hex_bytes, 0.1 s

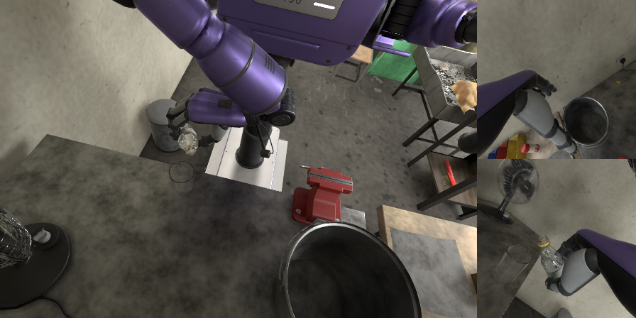R -97 665 504, -47 88 8, -88 -47 10, 52, tips 26 41 218, 36 118 219, 6 121 220, -22 114 213, -48 118 191. L 314 208 89, 1 100 0, 21 0 98, 168, tips 26 19 216, 37 -182 218, 7 -183 219, -22 -184 213, -49 -181 180. Camera 773, 10 83 54, 99 -12 0

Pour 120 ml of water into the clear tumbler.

7E484C87F7CA7947C8C74800800800800800800800800800800800800800800800800800800800800800000800800800800800800800800800800800800800800800
